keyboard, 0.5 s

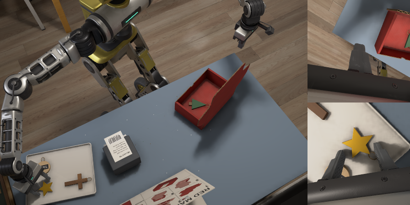R -494 1212 275, 19 98 -9, -44 0 -90, 59. L 335 1021 814, 0 100 1, -67 0 -75, 0. Base. Camera 1235, -3 88 47, 100 4 0

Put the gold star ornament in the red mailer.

R> f3 x40
